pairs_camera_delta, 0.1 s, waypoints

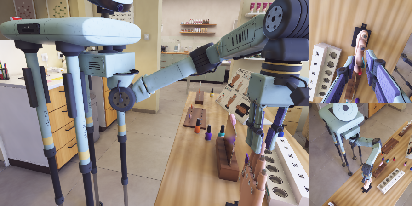R 238 84 398, -2 94 33, -100 -2 1, 23. Base. Camera 451, 2 -94 -33

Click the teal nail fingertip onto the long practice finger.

position x=+1 y=+0 z=+0 rotation rx=+0.0 ry=-0.5 rz=-0.2 grip=+4 | base forward=+0 left=+0 turn_left=+0.0
